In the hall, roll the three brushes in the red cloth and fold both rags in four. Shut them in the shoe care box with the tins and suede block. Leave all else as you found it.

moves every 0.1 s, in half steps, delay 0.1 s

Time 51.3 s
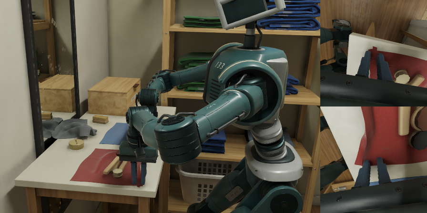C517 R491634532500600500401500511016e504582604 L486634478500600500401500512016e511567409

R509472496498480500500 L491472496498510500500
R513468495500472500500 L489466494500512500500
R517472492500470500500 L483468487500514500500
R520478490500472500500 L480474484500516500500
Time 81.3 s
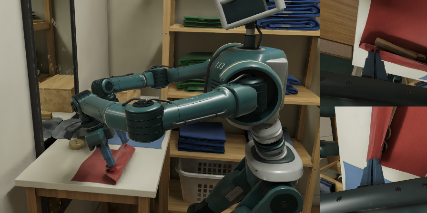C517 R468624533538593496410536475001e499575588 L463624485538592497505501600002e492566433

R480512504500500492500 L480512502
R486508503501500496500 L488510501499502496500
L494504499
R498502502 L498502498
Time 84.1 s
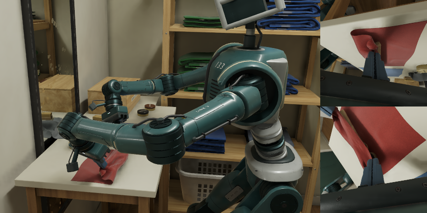C517 R462625532514580441440554559000e511588614 L457624487526580555412497547002e505571415

R498500500493532487500 L498500500503468487500
R496500499494532489500 L498500500503468485500
R498500498495532487500 L498500500503468485500e510492488
R498500498495532487500 L497500503503468485500
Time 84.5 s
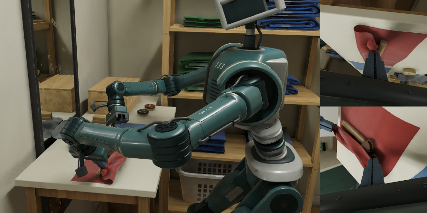C517 R462624532506576435461561568000e514590617 L457624487520576562403506524002e508571412

R498500500495532485500 L497500503501468484500
R498502500494530483500 L498502500502470481500
R498500498492530481500 L498500500502472479500
R498502498493528479500 L498500500502472479500
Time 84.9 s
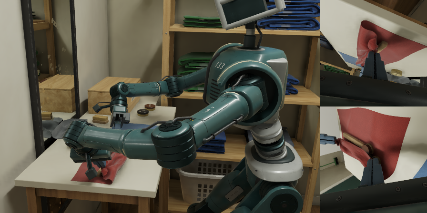C517 R461624532500573432485568572000e516592620 L456624488515573567402518503002e510571411

R498502500493528479500 L496502501502470479500
R498502498493528479500 L498502500502470479500
R498502500494528481500e508500510 L498502500501472477500
R496502501494528481500 L498502500501474477500
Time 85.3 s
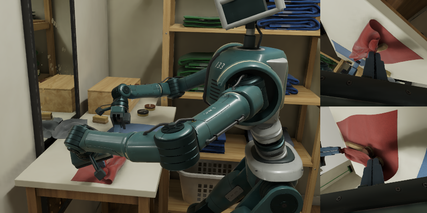C517 R461625532496570428510572569000e518593621 L456624488511570570407533482002e511571409

R496502501494528481500 L496502501502474479500
R498502498495522485500 L498502500503478485500
R500500498496514491500 L500500500502486489500
R500500500499506494500 L500500500501492494500
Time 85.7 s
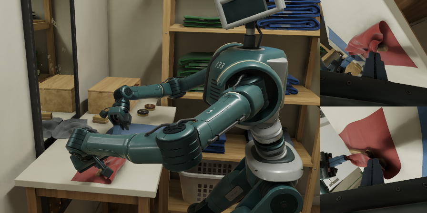C517 R460625532492567426531572562000e520594622 L455625488508568573417545468002e512571408

R500500500500502498500
hold
R500500500
hold
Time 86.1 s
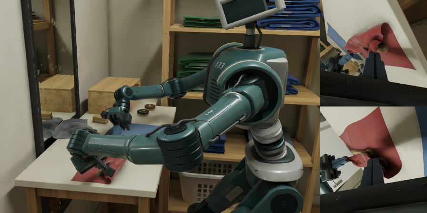C517 R460625532492567426533572561000e520594622 L455625488508567574418547466002e512571408

R502498502503496503500 L502498500497506505500
R504496501508492507500 L506496499496510509500
R508494500511484512500 L510494498491516516500
R512494498514478517500 L513492495490522521500
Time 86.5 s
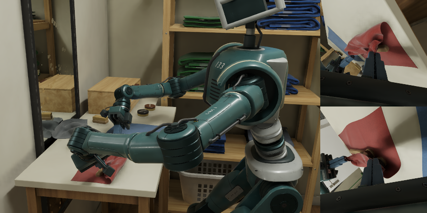C517 R461624532493570429526570566000e519592622 L456624488508570571413540470002e512570408

R512492499516476519500 L516490497489526525500
R512490499519476521500 L516490497489526525500
R512492499518476519500 L516490497487526525500
R512492499516476519500 L515492495487528523500
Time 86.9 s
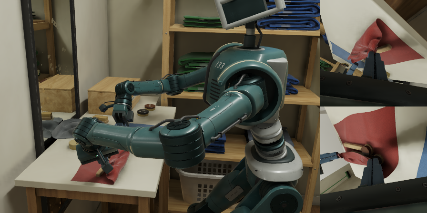C517 R464623532494578437503563578000e516589622 L460622487508578563403522485002e513567407

R515494501516476517500 L518492496488528523500
R516494501516474517500 L520494498488528521500
R520496500517472515500 L522496497488530519500
R520496500517470513500 L522498495487532517500
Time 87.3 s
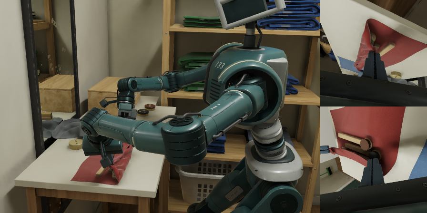C517 R467621532495584446481552583000e514585621 L464621486507584554400506505002e514566406

R520498498515470513500 L522500495487532517500
R520496500515470513500 L524498497487532517500
R520498500517470513500 L524498497487530517500
R520498500517470513500 L523498495487530517500
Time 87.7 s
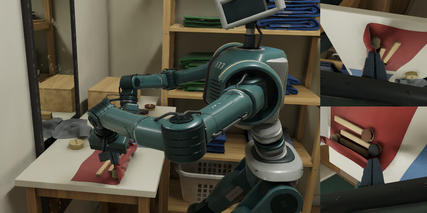C517 R472621532498589455458540582000e511582619 L468620486508590544404495528002e514564406

R520496500517470513500 L523500495487532517500
R520496500517470513500e489480494 L522500495487532517500
R518498500515470513500e488478492 L522500495487532517500e502488498
R520500500515470511500 L523500495489532517500e502484498
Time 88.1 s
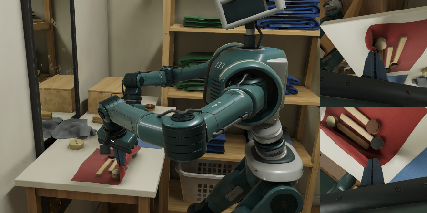C517 R476621531497594465437525574000e509578617 L473620485505594534414487550002e514563406

R522500499514470509500 L526502497489532515500e500492500
R522504499516470507500 L525506495488534511500
R520506500513470505500 L523508495488534509500
R523508501513470505500 L525510495488534509500
